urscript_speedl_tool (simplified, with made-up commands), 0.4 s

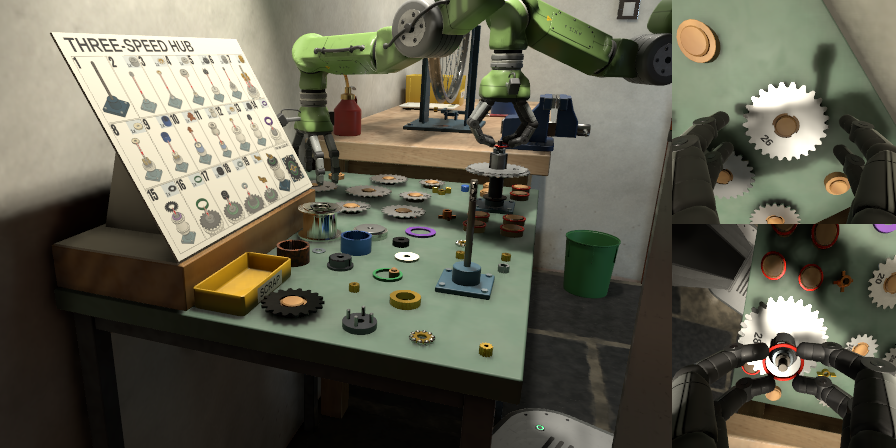R 328 184 1114, 0 100 0, -100 0 5, 24, tips 19 -21 131, 18 20 131, -18 16 130, -18 -17 131. L -47 268 1245, 1 100 0, -47 0 88, 115, tips 18 65 147, 18 -65 147, -18 -65 146, -18 65 146. Base. Camera 1111, 0 30 95, 100 -1 0

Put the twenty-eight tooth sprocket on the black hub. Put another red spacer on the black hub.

right: speedl(in_tool([0.000, 0.001, 0.001, 0.00, 0.00, 0.00]), a=5)
right: rq_move(236)
right: set_thumb([0.000, 0.000, 0.000])
right: set_index([0.000, 0.000, 0.000])
right: set_middle([0.000, 0.000, 0.000])
right: set_ring([0.000, 0.000, 0.000])
left: speedl(in_tool([0.003, 0.001, 0.001, 0.00, 0.00, 0.00]), a=5)
left: rq_move(23)
left: set_thumb([0.000, 0.000, 0.000])
left: set_index([0.000, 0.000, 0.000])
left: set_middle([0.000, 0.000, 0.000])
left: set_ring([0.000, 0.000, 0.000])
set_base([0.000, 0.000, 0.000])
